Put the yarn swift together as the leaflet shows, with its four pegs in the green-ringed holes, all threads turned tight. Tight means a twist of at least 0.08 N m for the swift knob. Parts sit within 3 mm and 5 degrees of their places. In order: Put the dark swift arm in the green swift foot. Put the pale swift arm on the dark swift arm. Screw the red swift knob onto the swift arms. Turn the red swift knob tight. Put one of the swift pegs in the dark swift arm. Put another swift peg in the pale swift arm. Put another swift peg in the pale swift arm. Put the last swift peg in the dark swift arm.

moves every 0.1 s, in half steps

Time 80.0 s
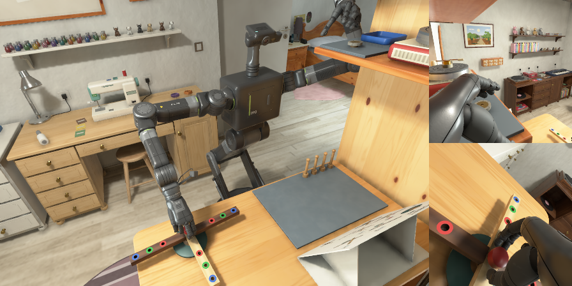C534 R462692397499600500553501415038t515520625i524573625m507573625r490540565l478539559e419616483 L604543490442565452476543587096t515512623i521394624m504394625r487393622l472396602e664591550

R504498500500438500500
R504498500500434498500
R504498500500422498500
R504496502500410500500
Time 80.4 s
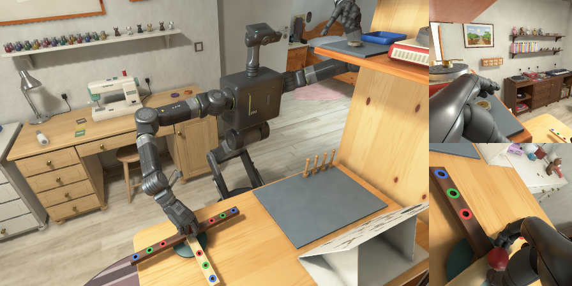C534 R462693397500600500587500450038t515520625i524573625m507573625r490540566l478539559e421620478 L604543490442565452476543587096t515512623i521394624m504394625r487393622l472396602e664591550

R504496502498400500500
R504498502500392500500
R502500502500388500500e569536416
R502500502500386500500
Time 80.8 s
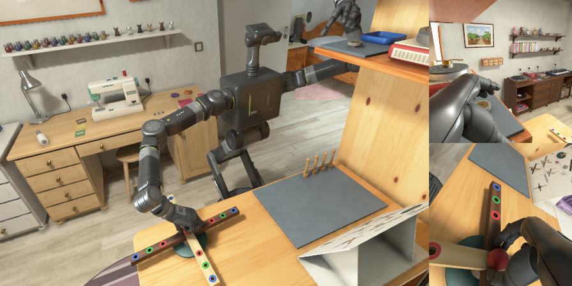C534 R463693398501600500599499513038t515520625i524573625m507573625r490540566l478539559e431627465 L604543490442565452476543587096t515512623i521394624m504394625r487393622l472396602e664591550

R500496502500386502500
R502500504502386504500
R500498502502416502500
R500498502502460502500
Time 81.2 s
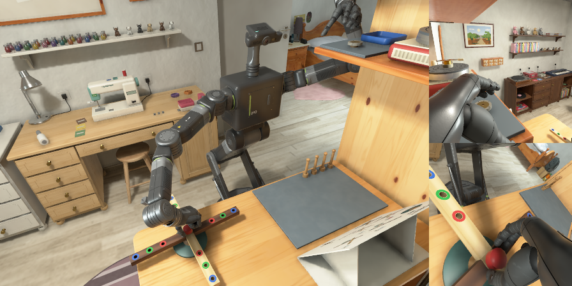C534 R463692398502600500563499577038t515520625i524573625m507573625r490540566l478539559e447631451 L605543490442565452476543587096t515512623i521394624m504394625r487393622l472396602e664591550

hold
hold
hold
hold
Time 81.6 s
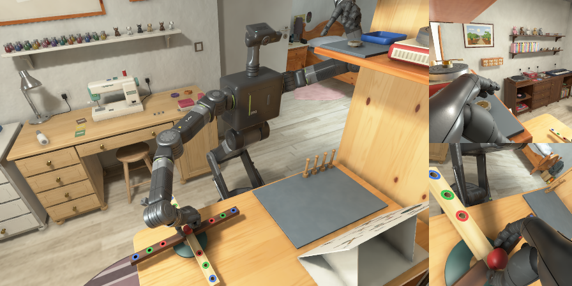C534 R462692398501600500562499578038t515520625i524573625m507573625r490540566l478539559e448631450 L604543490442565452476543587096t515512623i521394624m504394625r487393622l472396602e664591550

Rt500502500i500498500m500499500
Rt500506500i500495500m500496500
R502496502498502500500i500495500m500496500
Rt499501499i500494500m500496500
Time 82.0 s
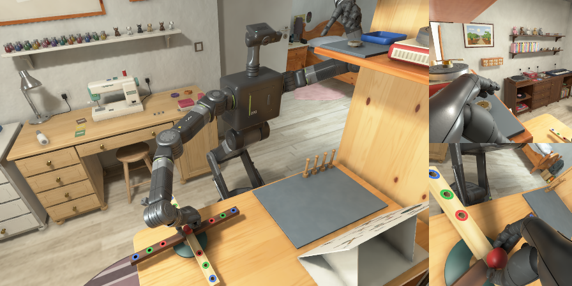C534 R463692398500600500563500578032t516522625i524569625m507570625r490540566l478539559e448631450 L605543490442565452476543587096t515512623i521394624m504394625r487393622l472396602e664591550

R502498504500502500500m500496500
R502498502500508500500t500504499i500499500m499500500
R502498502500544502500t500509499i499499499m500499499r500500499e469492518
R500496500500582502500t500512498i499498499m500499499r500500497l501500497
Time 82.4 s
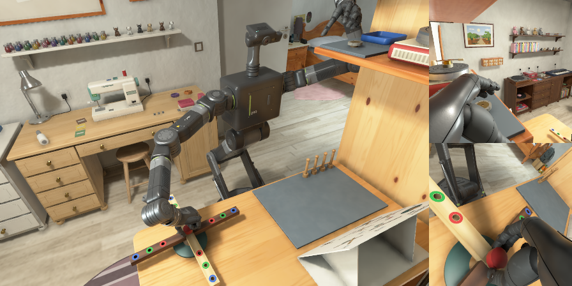C534 R463693397499600500576501565029t514523624i524566625m506567624r490540565l478539559e446631452 L605543490442565452476543587096t515512623i521394624m504394625r487393622l472396602e664591550

R500496502500606500500t501510498
R502496502498614498500t502510498i499496499r500500497
R502496502498614498500t503510498i499495498m500498499r500500497l501501498
R504494502498614498500t503512498i499494498m500497499l501501498
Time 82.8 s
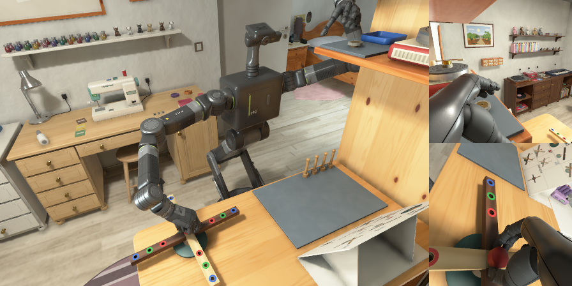C534 R462693397499600500600501493027t514524624i523566625m506567624r490540561l479540555e429626466 L604543490442565452476543587096t515512623i521394624m504394625r487393622l472396602e664591550

R504494502500606498500t503513497i499493498m500496499r500500497l500501498
R502496502500598498500t503515497l500500498
R502496500498586500500r500501497l500500498
R502496500498574500500m500496499l500501498e478482539
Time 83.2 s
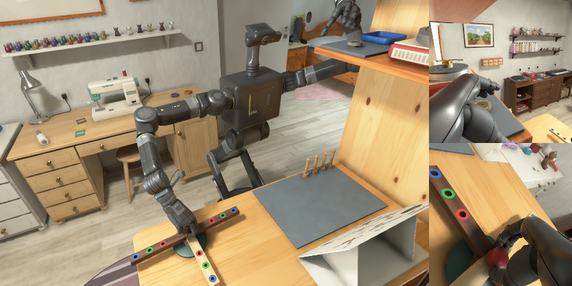C534 R462693397499600501579501438027t514525624i523566625m506567624r490540559l479540553e421619479 L604543490442565452476543587096t515512623i521394624m504394625r487393622l472396602e664591550

R504496500498566500500r500501498l500501498
R504496500498564500500
R504496500500562500500
R504496500500562500500t504513497i499492498m500495498r500502499l500501499
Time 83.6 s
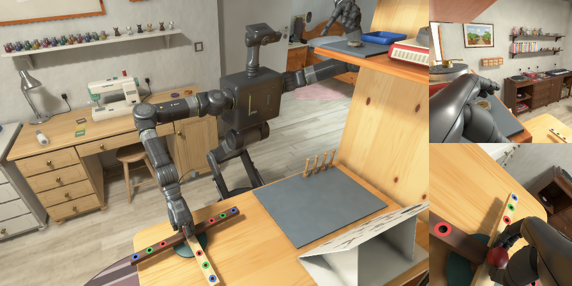C534 R462693397500600501540501408027t514525624i523567625m506567625r490541557l478541551e419616483 L604543490442565452476543587096t515512623i521394624m504394625r487393622l472396602e664591550

R504496500498562500500
R504496500498564500500
R502496500500574500500
R502496500500586500500
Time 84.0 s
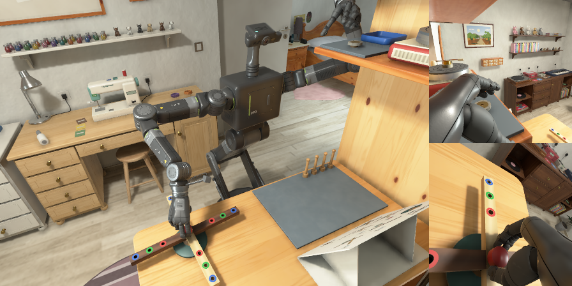C534 R462693397500600501492501400027t515525624i524567625m506567624r490543556l478542551e419617482 L604543490442565452476543587096t515512623i521394624m504394625r487393622l472396602e664591550

R502496498498596502500
R502496498498606502500
R502496500500614502500
R500496500500616502500
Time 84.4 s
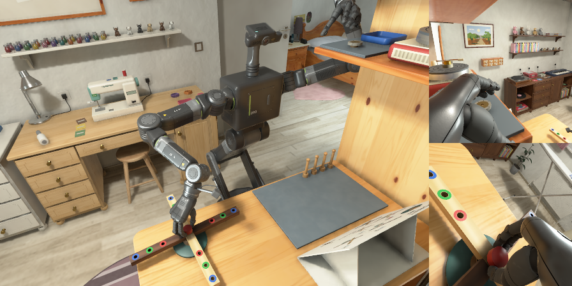C534 R462693397501600500428501431027t516525624i524567625m506566624r490543556l478542551e425624472 L604543490442565452476543587096t515512623i521394624m504394625r487393622l472396602e664591550

R500496500500616502500e562542425
R500496500500614502500
R500496500502588502500
R500496500502546502500
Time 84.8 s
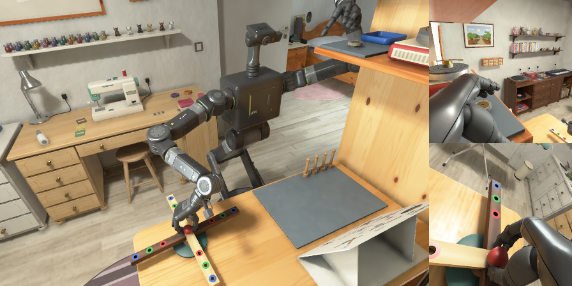C534 R462693397501600500400501492027t515525624i524566625m506566624r490543556l478542551e436631459 L605543490442565452476543587096t515512623i521394624m504394625r487393622l472396602e664591550

hold
hold
Rt501510498i499495499m500497499
R500496500500498500500t500503500i500499500m500499500
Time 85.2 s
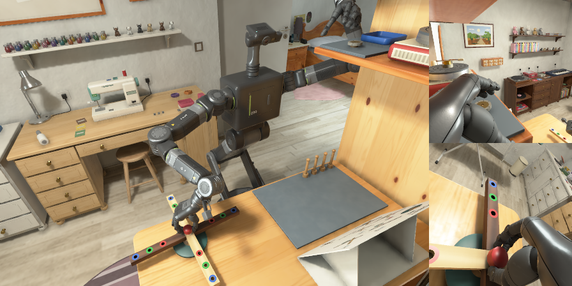C534 R462693397500600501400500494027t515524624i524567625m506566624r490543556l478542551e438632458 L605543490442565452476543587096t515512623i521394624m504394625r487393622l472396602e664591550

Rt500499500i500501500m500501500
R500496500498490500500t500499500i500501500m500501500
R500496500498456500500t501499500i500502500m500502500
R502498500500418500500t501498500i500503500m500503500
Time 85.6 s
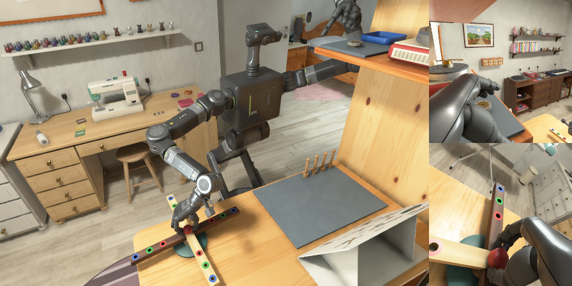C534 R462693397500600500402500482031t515522625i524568625m506568624r490543556l478542551e436631460 L605543490442565452476543587096t515512623i521394624m504394625r487393622l472396602e664591550

R502498502500394500500t500497500i500503500m500503500
R502498504500386500500
R502496502500384500500t500499500i500502500r500499502l500499501
R504498502500388500500m500501500r500497503l501497503
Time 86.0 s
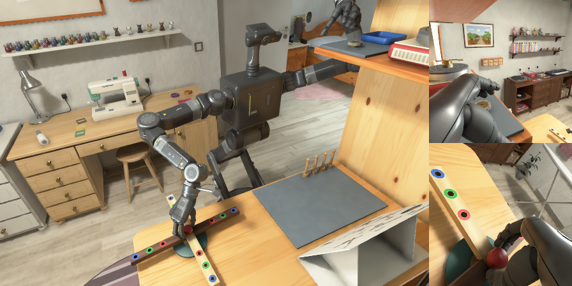C534 R462692397500600501449501414037t515519625i524572625m506571625r490542557l478541551e425623473 L604543490442565452476543587096t515512623i521394624m504394625r487393622l472396602e664591550

R504498502498394500500t500501500m500502501r500498506l500499504
R504498502498402498500i500501500r500499504l500499503
R502498500500412498500l501499505e484484531
R502498500500426498500r500500502
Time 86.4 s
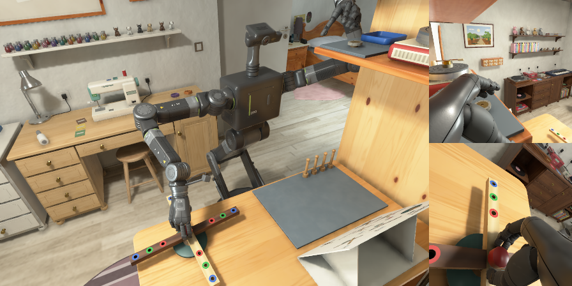C534 R462693397499600501513501401037t516520625i524573625m506573625r490540562l479539557e419616482 L604543490442565452476543587096t515512623i521394624m504394625r487393622l472396602e664591550

R502496500498436498500r500500502l501500504
R500498502498438500500r500500502l500500502
R502498500500438500500r500500502
R504498500500438500500r500500502
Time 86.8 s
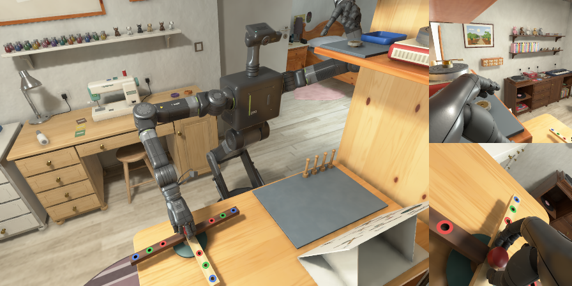C534 R462693397500600501553501415037t516520625i524573625m506573625r490540565l479539559e419616483 L604543490442565452476543587096t515512623i521394624m504394625r487393622l472396602e664591550

R504498500500438500500
R502498500500434500500
R504496500500424500500
R504496502500412500500
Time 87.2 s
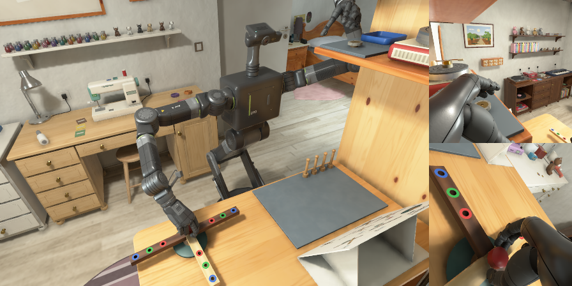C534 R462693397499600500587501450037t516520625i524573625m506573625r490540566l479539560e421620478 L604543490442565452476543587096t515512623i521394624m504394625r487393622l472396602e664591550

R504496502498400498500
R504498502500392498500
R504500502500386500500
R502500502500384502500
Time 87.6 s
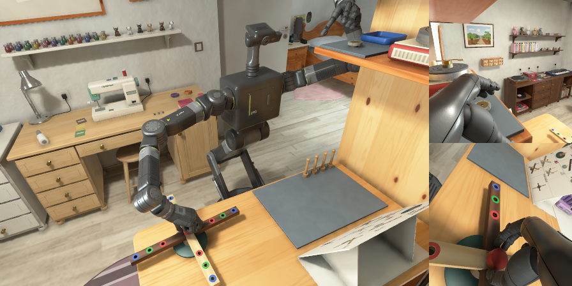C534 R463692397501600499597499523038t516520625i524573625m506573625r490540566l479539560e431627465 L604543490442565452476543587096t515512623i521394624m504394625r487393622l472396602e664591550

R500498504500384502500e589524417
R500498504500388502500
R500496502500418502500
R502498502502460504500
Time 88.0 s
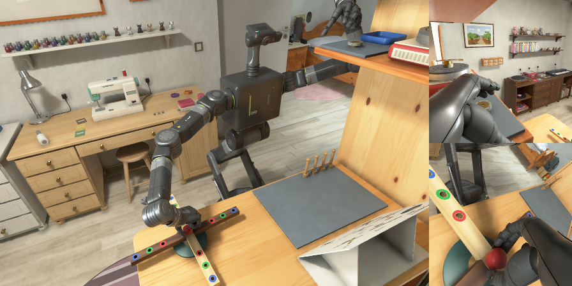C534 R463692398502600500563499578038t515520625i524573625m506573625r490540566l479539560e447631451 L605543490442565452476543587096t515512623i521394624m504394625r487393622l472396602e664591550

hold
hold
hold
R500498502t500502500m500499500
R502498502500502500500t500506500i500496500m500495500
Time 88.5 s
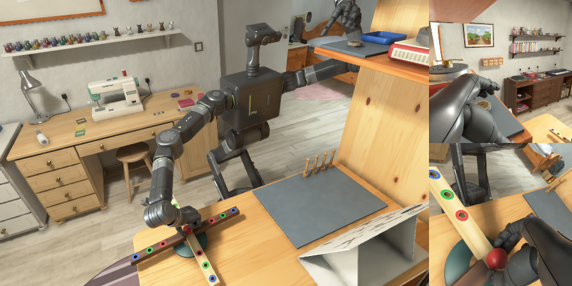C534 R463692398500600500562500578037t515520625i524573625m506573625r490540566l479539560e448631450 L604543490442565452476543587096t515512623i521394624m504394625r487393622l472396602e664591550

Rm500495500
R500498502500502500500t500501500i500495500m500495500
Ri500496500m500496500
R502498504500508500500t500503499i500501500m500499500
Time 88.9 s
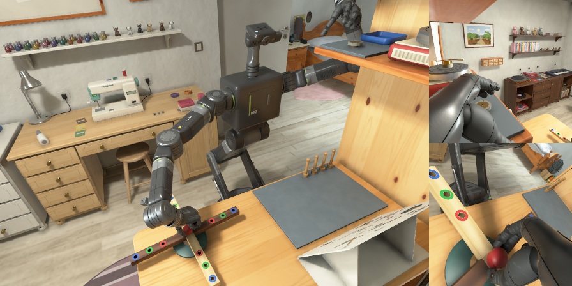C534 R462693398500600500563500578030t515521625i524567625m506567626r490540566l479539560e448631450 L604543490442565452476543587096t515512623i521394624m504394625r487393622l472396602e664591550

R502498502500544500500t500508499i500499500m500498499l500500499
R502498502500582500500t500512498i500498500m500497499r500500497l501500497
R500496502500606500500t501513497i499497499m500497498
R500496502500614500500t502513497i499497499m500496498r500500497l501501497
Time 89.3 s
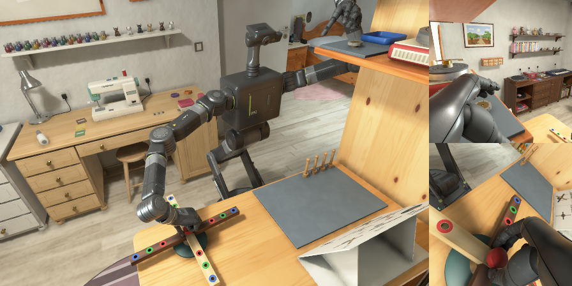C534 R463693397500600500591500542028t513523625i524567625m506566625r490540563l479539557e438630458 L604543490442565452476543587096t515512623i521394624m504394625r487393622l472396602e664591550

R502496502498616500500t503514497i499496499m500495498r500500497l501501497
R504494502498614500500t503514497m500494498
R504494504498606498500t504515497i500495499r500500497l500500498
R502496502498600498500r500500497l500500498
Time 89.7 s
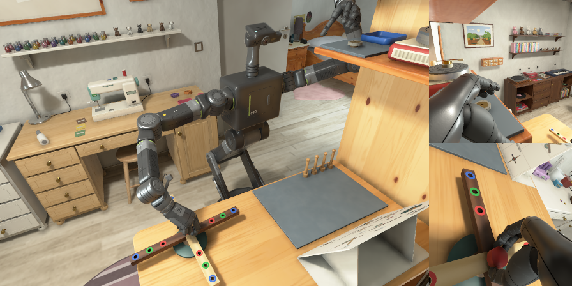C534 R462693397499600500594501466027t513524624i523567625m507566625r490540560l479540554e424622474 L604543490442565452476543587096t515512623i521394624m504394625r487393622l472396602e664591550

R502496502500588498500l500500498e471470550
R504496502500576498500m499493498r500501498l500501498
R504496502498566498500
R504496502498562500500
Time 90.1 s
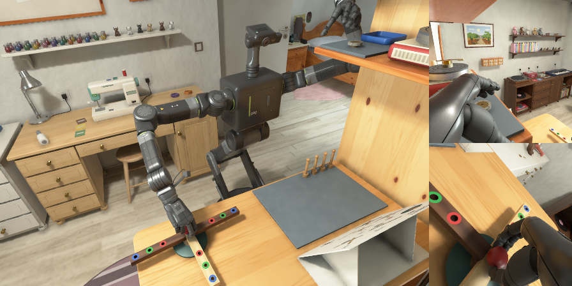C534 R462693397500600500562501422027t514525624i524567625m506566625r491541557l479541552e420617482 L604543490442565452476543587096t515512623i521394624m504394625r487393622l472396602e664591550

R506496502500562500500r499501499l500501499e493494512
R506496500500560500500
R506496500498560500500t503513497i499493498r499501499
R506498500498562500500
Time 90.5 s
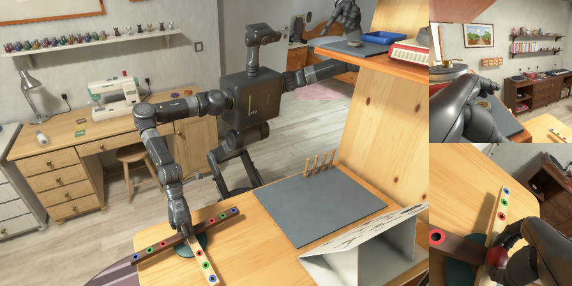C534 R462693397500600501525501403026t514525624i524567625m506566625r490542556l478542551e419616483 L604543490442565452476543587096t515512623i521394624m504394625r487393622l472396602e664591550

R506496500500572500500
R504496498500584500500
R504496498498596500500
R504496498498606502500
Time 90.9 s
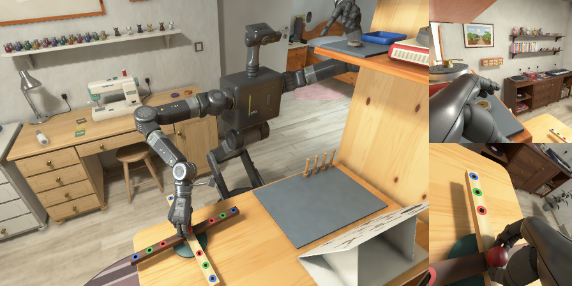C534 R462693397500600501470501405026t514525624i524567625m506566625r490542556l478542551e421619479 L604543490442565452476543587096t515512623i521394624m504394625r487393622l472396602e664591550

R502496498500612502500
R502496498500616500500
R502496498500616502500
R502496500500616502500
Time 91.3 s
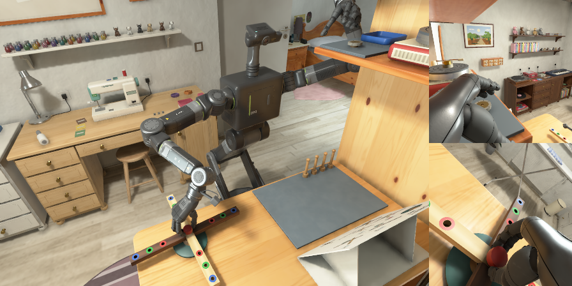C534 R462693398501600500411501454026t514525624i524567625m506565625r490542556l478542551e431628465 L604543490442565452476543587096t515512623i521394624m504394625r487393622l472396602e664591550

R502496500500592502500
R502496500500548502500
R500496500500516502500
hold
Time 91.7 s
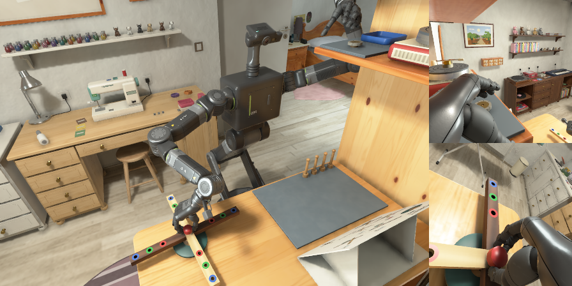C534 R462693398500600500400500493026t514525624i524567625m506565625r490542556l478542551e437633459 L605543490442565452476543587096t515512623i521394624m504394625r487393622l472396602e664591550

hold
R500496498t502511498i499496499m500496499r500501500
R500496498500498500500t501504500i500499500m500499500
Rt500499500i500501500m500501500r500499500
R500496500500492500500t500499500i500501500r500499500
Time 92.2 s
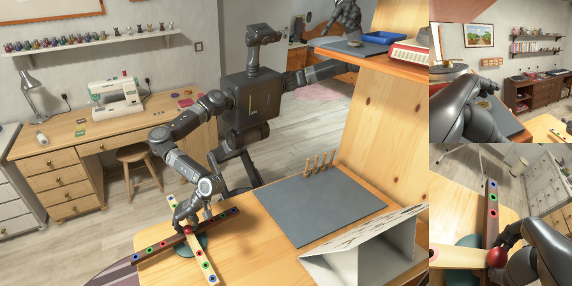C534 R462693398500600501400500493029t514523625i524568625m505566625r490542556l478542551e437633459 L605543490442565452476543587096t515512623i521394624m504394625r487393622l472396602e664591550

R500496498500456500500t500499500i500502500m500502500
R500498498500416500500t500498500i500503500m500502500
R500498500498392500500t500496500i500504500m500504500
R502498502498388500500i500502500
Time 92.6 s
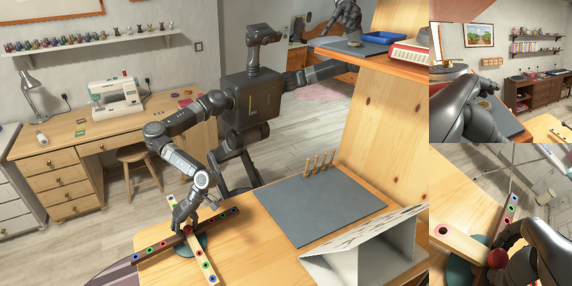C534 R462693397500600500415500448035t514520625i524571625m505569625r490541556l478542551e430628466 L605543490442565452476543587096t515512623i521394624m504394625r487393622l472396602e664591550

R502496502500386500500
R504496502500388500500t501500500m500502500r500499502l500499501
R504496500500394498500t501501500i500501500m501502500r500499506l500498505
R504498502500402498500t501502500e473470549
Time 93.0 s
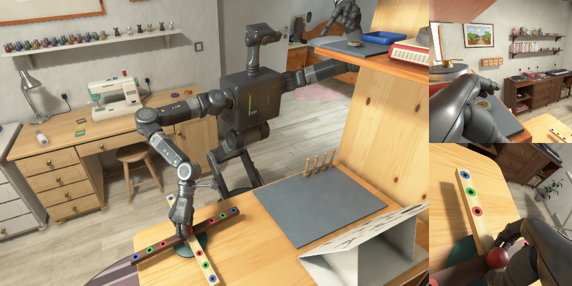C534 R462693397499600501475501403038t514519625i524572625m506572625r490540559l478540553e421618479 L604543490442565452476543587096t515512623i521394624m504394625r487393622l472396602e664591550

R502498500498414498500
R502496500498426498500r500500502l501499503
R500498500500436498500r500500502l501499503
R502496500500440500500r500500502
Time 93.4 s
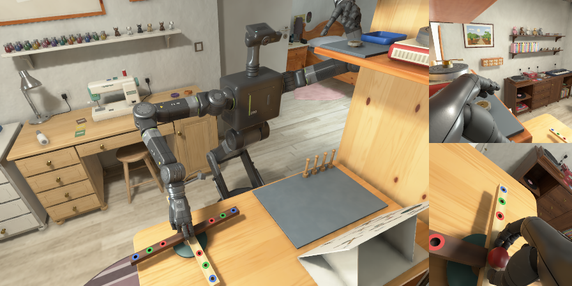C534 R462693397499600501524501403037t515520625i524573625m506573625r490540563l479539557e419616483 L604543490442565452476543587096t515512623i521394624m504394625r487393622l472396602e664591550

R502496498498440500500r500500502l500500502
R502498500498440500500r500500502
R502498500500438500500
R504498502500436500500
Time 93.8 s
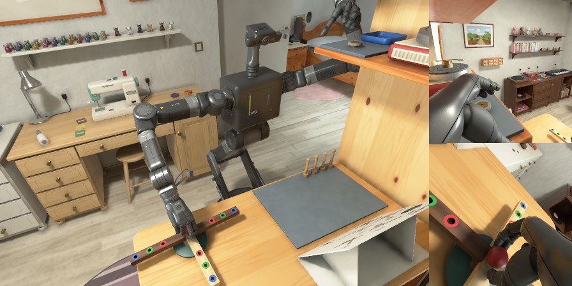C534 R462693397499600500565501424037t515521625i524573625m506573625r490540566l478539559e420617482 L604543490442565452476543587096t515512623i521394624m504394625r487393622l472396602e664591550

R506498502500424498500
R504496502500414498500
R504496500500400500500
R504498500498392500500
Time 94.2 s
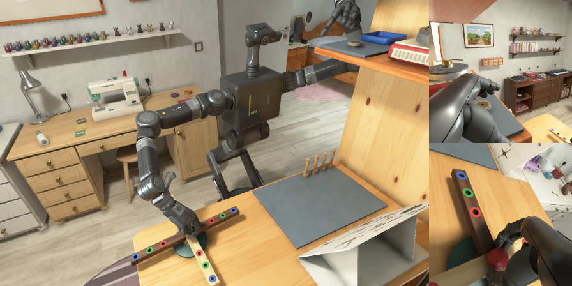C534 R463693397500600500593500463037t515521625i524573625m506573625r490540566l478539559e424623473 L604543490442565452476543587096t515512623i521394624m504394625r487393622l472396602e664591550

R504500502500386500500
R502498504500386502500e579536412
R502498504500384502500
R500498502500386502500
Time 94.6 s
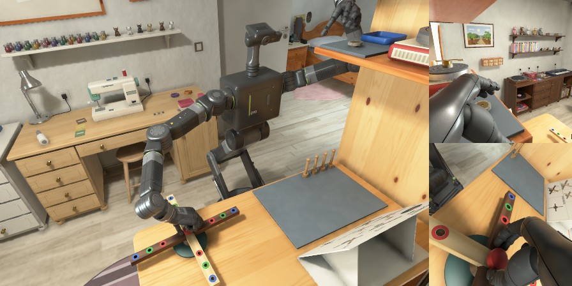C534 R463692398501600499587500549038t515520625i524573625m506573625r490540566l478539559e439630457 L604543490442565452476543587096t515512623i521394624m504394625r487393622l472396602e664590550

R500498502502414502500
R500496502502456504500t500500499
hold
hold
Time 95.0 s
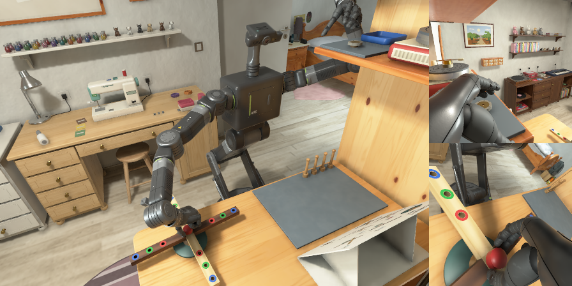C534 R463692398501600500562500579038t515520624i524573625m506573625r490540566l478539559e448632450 L605543490442565452476543587096t515512623i521394624m504394625r487393622l472396602e664591550

hold
R502498502
Rm500499500
Rt500504500i500496500m500495500
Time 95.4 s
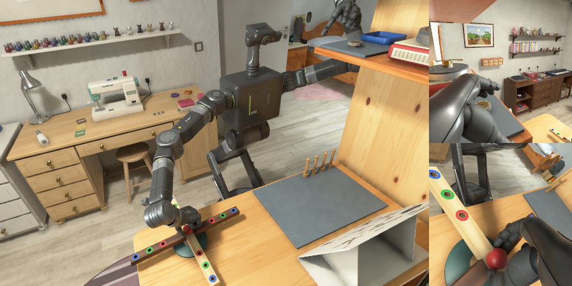C534 R463693398500600500562500578038t515520624i524573625m506573625r490540566l478539559e448632450 L604543490442565452476543587096t515512623i521394624m504394625r487393622l472396602e664591550

R500498502500502500500m500495500
Rt500499500i500496500m500495500
R502498502i500496500m500495500
R502498502500502500500i500496500m500497500
